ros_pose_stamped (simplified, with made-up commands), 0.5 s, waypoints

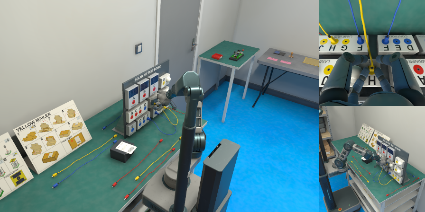R 536 -426 178, 69 2 -73, 50 72 49, 32, tips 0 -28 158, 28 0 158, 0 22 156, -22 0 157. Base. Camera -444 914 1214, 49 -69 -53, -80 -60 4
pose: {position: {x: 0.5361, y: -0.4264, z: 0.1783}, orientation: {x: 0.345, y: 0.862, z: 0.147, w: 0.340}}
gripper: {position: 0.0318}
thumb: {thumb_x: 0.0000, thumb_y: -0.0284, thumb_z: 0.1578}
index: {index_x: 0.0285, index_y: 0.0000, index_z: 0.1575}
middle: {middle_x: 0.0000, middle_y: 0.0224, middle_z: 0.1564}
ring: {ring_x: -0.0221, ring_y: 0.0000, ring_z: 0.1567}
base: {forward: 0.0000, left: 0.0000, turn_left: 0.000}

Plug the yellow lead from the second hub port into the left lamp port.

pose: {position: {x: 0.5215, y: -0.4262, z: 0.1943}, orientation: {x: 0.328, y: 0.821, z: 0.185, w: 0.430}}
gripper: {position: 0.0350}
thumb: {thumb_x: 0.0000, thumb_y: -0.0289, thumb_z: 0.1573}
index: {index_x: 0.0277, index_y: 0.0000, index_z: 0.1573}
middle: {middle_x: 0.0000, middle_y: 0.0250, middle_z: 0.1584}
ring: {ring_x: -0.0239, ring_y: 0.0000, ring_z: 0.1581}
base: {forward: 0.0001, left: 0.0000, turn_left: 0.000}
